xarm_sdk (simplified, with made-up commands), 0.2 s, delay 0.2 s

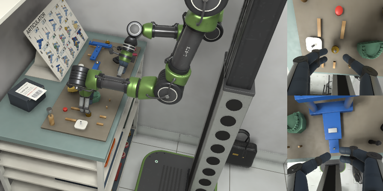R 398 -100 935, 20 1 -98, 2 -100 0, 18, tips 0 -18 129, 12 17 131, -12 17 131. L 477 142 928, 0 0 -100, 1 -100 0, 38, tips 0 28 145, 12 -27 146, -12 -27 146. Base. Camera 102 1089 1947, 10 -72 -68, -97 -21 8
right.set_servo_cartesian([398.3, -99.7, 935.2, -179.7, -11.7, 0.9])
right.set_gripper_position(122)
right.move_thumb(0.0, -18.1, 129.4)
right.move_index(11.5, 17.0, 130.6)
right.move_middle(-11.5, 17.3, 130.7)
left.set_servo_cartesian([476.6, 142.4, 928.0, -179.9, 0.3, 0.4])
left.set_gripper_position(258)
left.move_thumb(0.0, 28.3, 145.4)
left.move_index(11.5, -27.1, 146.3)
left.move_middle(-11.5, -27.0, 146.3)
base.move(0.0, 0.0, 0.0)

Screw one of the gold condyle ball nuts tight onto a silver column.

right.set_servo_cartesian([388.8, -96.4, 929.3, -179.7, -12.4, 0.9])
right.set_gripper_position(121)
right.move_thumb(0.0, -18.1, 129.3)
right.move_index(11.5, 16.5, 130.9)
right.move_middle(-11.5, 17.4, 130.7)
left.set_servo_cartesian([477.3, 142.4, 927.9, -179.9, 0.3, 0.4])
left.set_gripper_position(260)
left.move_thumb(0.0, 28.9, 145.1)
left.move_index(11.5, -27.7, 146.6)
left.move_middle(-11.5, -27.9, 146.4)
